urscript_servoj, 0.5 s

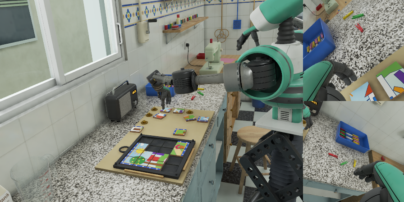R joints 93 99 -45 144 -80 91 -133, 296 -280 332, 0 -1 -100, 100 0 0, 96, tips 15 -12 123, 21 106 124, 4 106 125, -13 107 122, -28 104 102. L joints 84 20 -92 49 116 -54 -52, 625 55 51, 0 0 -100, -34 94 0, 63, tips 15 -8 124, 24 -86 125, 6 -86 125, -10 -40 66, -21 -39 59. Torso joints 317. Base. Camera -341 1153 638, 66 -67 -36, -73 -68 -8
servoj([1.6274, 1.7332, -0.7817, 2.5075, -1.3945, 1.5847, -2.3299]) # right
rq_move(0) # right
set_thumb([0.015, -0.012, 0.123]) # right
set_index([0.021, 0.106, 0.124]) # right
set_middle([0.004, 0.106, 0.125]) # right
set_ring([-0.013, 0.107, 0.122]) # right
set_little([-0.028, 0.104, 0.102]) # right
servoj([1.4663, 0.3425, -1.6139, 0.8491, 2.0219, -0.9447, -0.9122]) # left
rq_move(87) # left
set_thumb([0.015, -0.008, 0.124]) # left
set_index([0.024, -0.086, 0.125]) # left
set_middle([0.006, -0.086, 0.125]) # left
set_ring([-0.010, -0.040, 0.066]) # left
set_little([-0.021, -0.039, 0.059]) # left
set_torso([0.317])
set_base([0.000, 0.000, 0.0000])

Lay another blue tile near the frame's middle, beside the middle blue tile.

servoj([1.4147, 0.3205, -1.5935, 0.7977, 2.0195, -0.9212, -0.9660]) # left
rq_move(88) # left
set_thumb([0.014, -0.008, 0.124]) # left
set_index([0.023, -0.085, 0.125]) # left
set_middle([0.006, -0.085, 0.125]) # left
set_ring([-0.010, -0.040, 0.065]) # left
set_little([-0.021, -0.040, 0.059]) # left
set_base([0.000, 0.000, -0.0005])
